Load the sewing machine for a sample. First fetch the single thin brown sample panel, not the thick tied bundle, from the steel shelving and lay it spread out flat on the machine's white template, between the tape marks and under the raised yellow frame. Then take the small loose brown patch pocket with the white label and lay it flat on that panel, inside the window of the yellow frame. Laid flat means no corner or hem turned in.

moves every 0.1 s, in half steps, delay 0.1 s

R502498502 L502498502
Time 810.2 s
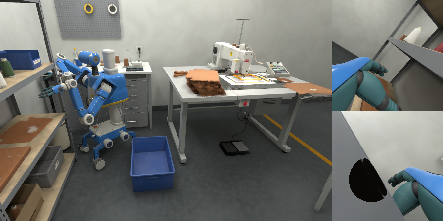C526 R217625675436514425424474560096t515488623i521606624m504606625e225600759 L277624576410515459459502591096t515512623i521394624m504394625e331698615

R502492506
R502482516498504500500e512484514
R500466530496508498500e524472530
R500450546494512498500t500501500i500499500m500499500e534464548
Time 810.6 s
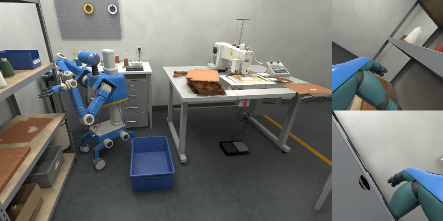C526 R217622678434513426425475562096t515488623i521606624m504606625e227597762 L277624576410515459459502591096t515512623i521394624m504394625e331698615

R498442560492516498500t500503501i500498501e530472558
R496442570492520498500t500508502i500495501m500497500e534474560
R490450576492524498500t500507501i500493501m500495500e542472560
R484456580492528498500t500507500i500493500m500494500e552470560
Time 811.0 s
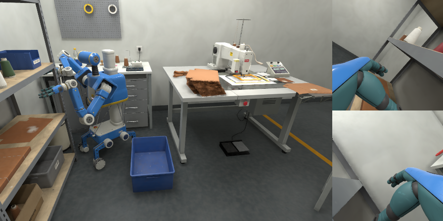C526 R216612691426511434433480572092t515494625i521600625m504603625e234592773 L277624576410515459459502591096t515512623i521394624m504394625e331698615

R482462582490532498500t500509500i500494500m500488500e556472554
R478466582490534498500t500505500i500495500m500488500e558474550
R478470580490534500500t500511500i500489500m500488500e558478546
R478472578490532500500t500505500i500489500m500494500e554484542
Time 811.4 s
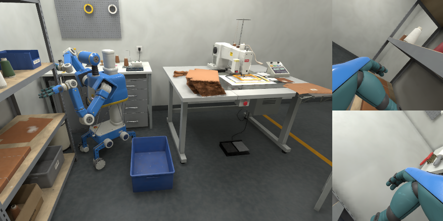C526 R211605707413508451450485585073t515503625i521592626m504590625e245587784 L277624576410515459459502591096t515512623i521394624m504394625e331698615

R484476568492528500500t500509500i500490500m500495500e544490534
R488480550494522500500t500504500m500495500e534492524
R492488530m500495500e522494512
R498492512498506500500m500499500e510496504
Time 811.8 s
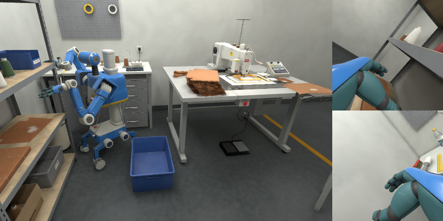C526 R208602718407506463463489592058t515510625i521582626m504584625e252586789 L277624576410515459459502591096t515512623i521394624m504394625e331698615

Rt500508500i500494500m500498500e502498500
Rt500499500i500499500m500499500
Rt500506500i500496500m500496500
Rt500498500i500503500m500499500
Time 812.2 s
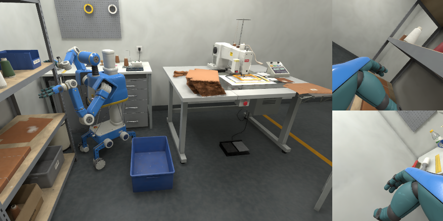C526 R208602718407506464464490593051t515514625i521579626m504581625e252586789 L277624576410515459459502591096t515512623i521394624m504394625e331698615

hold
R502496502
hold
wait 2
L500498500
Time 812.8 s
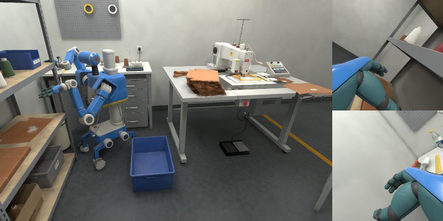C526 R208601718407506464464490593054t515512625i521581626m504581625e252586790 L277624576410515459459502591096t515512623i521394624m504394625e331698615

L498506500500502496500
L494522502498504492500
L492542502498506486500
L488560504498508480500e524536526
L484578506498510476500e530544534
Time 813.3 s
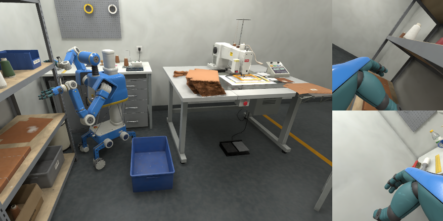C526 R208601718407506464464490593054t515512625i521581626m504581625e252586790 L275630577410521462462505592096t515512623i521394624m504394625e335702617

L482596510498512470500e538552542
L484614514498516466500e550558548
L488628520498520464500e558560556
L492642528498524462500e566564566
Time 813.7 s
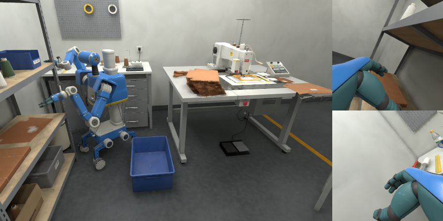C526 R208601718407506464464490593054t515512625i521581626m504581625e252585789 L272651579413538469472514595096t515512623i521394624m504394625e344713626

L498648538500524462500e570560576
L504656550500528460500e576556586
L514660560502530462500e584548596
L522660570502532464500e586542604
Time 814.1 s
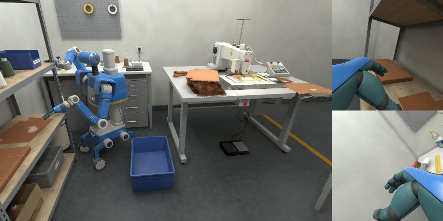C526 R208601718407506464464490593054t515512625i521581626m504581625e252586790 L272682587422560483494520598096t515512623i521394624m504394625e359724642

L532658580504532466500e588532612
L538650588504532468500e588520616
L544638594506530474500e584508616
L550626600506530476500e583496618
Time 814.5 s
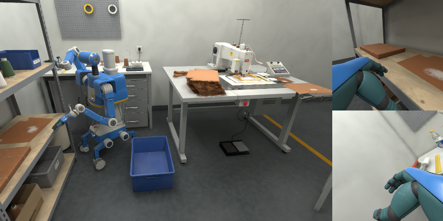C526 R208601718407506464464490593054t515512625i521581626m504581625e252585789 L279713603435576499518517597096t515512623i521394624m504394625e376729664

L554614604508528480500e577486618
L554598604508526482500e570474616
L554584602508522486500e564468612
L552568596506520490500e556462602
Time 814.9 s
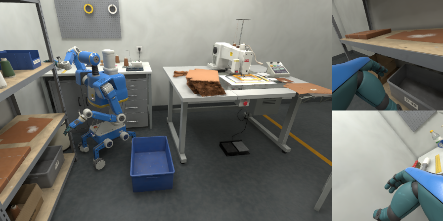C526 R208601718407506464464490593054t515512625i521581626m504581625e252585789 L290735624447584513537509592096t515512623i521394624m504394625e391725687

L550558592506518492500e550456596
L546546582506514494500e542454586
L542536574504512494500e534454576
L536526564504510496500e526458566
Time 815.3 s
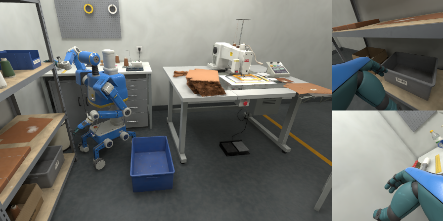C526 R208601719407506464464490593054t515512625i521581626m504581625e252585789 L300746641454586522547503588096t515512623i521394624m504394625e400716704

L532520554504508496500e520462554
R502496500 L526514542e514466542
L520510532502504498500e510474532
L512504522
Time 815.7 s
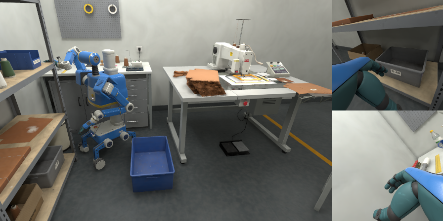C526 R208601719407506464464490593054t515512625i521581626m504581625e252585789 L306750651457586525551501586096t515512623i521394624m504394625e403709714

R502498500 L506502510
hold
hold
hold
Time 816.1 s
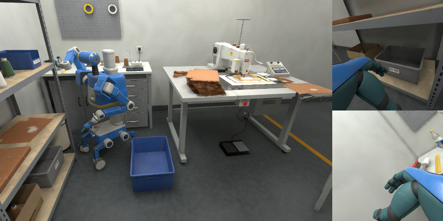C526 R208601719407506464464490593054t515512625i521581626m504581625e252585789 L307751653457587526552500585096t515512623i521394624m504394625e404708715

hold
hold
L502496500
hold
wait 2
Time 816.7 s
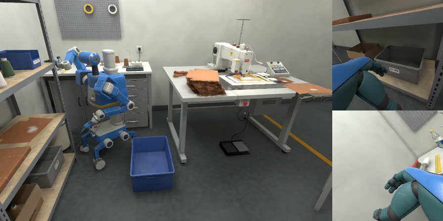C526 R208601719407506464464490593054t515512625i521581626m504581625e252585789 L307750653457587526552500585096t515512623i521394624m504394625e404708715

R502496500 L500496500
R502490500e502492500 L500490500e498494500
R502480500e502482500 L500482500e498484500
R502470500e500470500 L502470498e498472500
R502462500e498462500 L502462498e500462500
R502452500e500456500 L500452500e500456500
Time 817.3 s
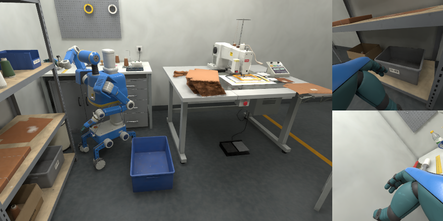C526 R209597719407506464464490593054t515512625i521581626m504581625e253581790 L307746653457587526552500585096t515512623i521394624m504394625e404703715

R502444500e502454502 L500446500e500454500
R502442500e502454502 L500442500e498454500
R502444500e500454502 L502446500e498454500
R500450500e500454502 L500450500e500454500
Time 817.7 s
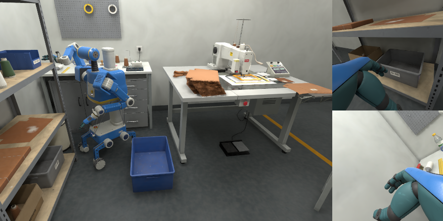C526 R209587719407506464464490593054t515512625i521581626m504581625e253572790 L307736653457587526552500585096t515512623i521394624m504394625e404694715

R500452500e500454500 L500452500e500454500
R502452500e500454500 L500452500e500454500
R502454498e500454500 L502454500e500454500
R502452500e500454500 L502452500e500454500
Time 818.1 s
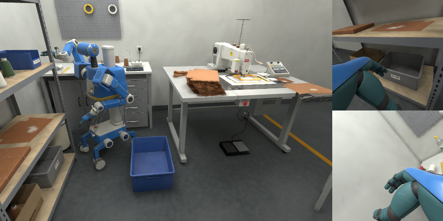C526 R208578719407506464464490593054t515512625i521581626m504581625e253563790 L307727653457587526552500585096t515512623i521394624m504394625e404685715

R502452500e500454500 L502454500e500454500
R502450500e500454502 L500452500e500454500
R502452500e500454500 L500454500e500456500
R502454500e500454500 L500454500e500454498
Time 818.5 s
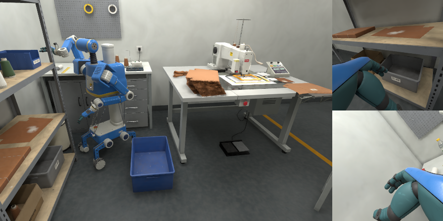C526 R208569719407506464464490593054t515512625i521581626m504581625e253554790 L307718653457587526552500585096t515512623i521394624m504394625e404677715

R502452500e500454500 L502454500e500454500
R502454500e500454500 L502454500e500454500
R502452500e500456500 L502452500e500456500
R502454500e500456500 L500454500e500456500
